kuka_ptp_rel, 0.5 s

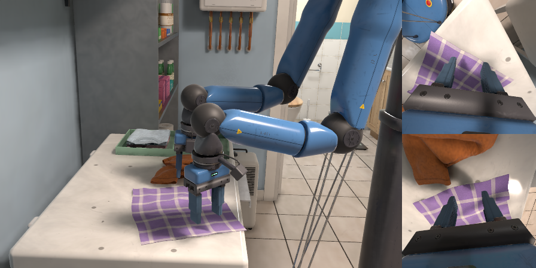R joints -33 22 75 -2 -95 -60, 498 50 53, 5 -1 -100, -100 -5 -4, 51. L joints 15 4 100 3 -105 -64, 443 300 59, -1 -6 -100, 77 64 -4, 52. Torso joints 787. Base. Camera 435 1150 502, 3 -96 -29, -100 -4 2

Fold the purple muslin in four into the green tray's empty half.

R: PTP_REL {A1 1.84, A2 5.02, A3 -9.94, A4 1.71, A5 3.24, A6 -5.90}
L: PTP_REL {A1 -3.43, A2 1.64, A3 -4.48, A4 -3.53, A5 4.13, A6 -13.73}
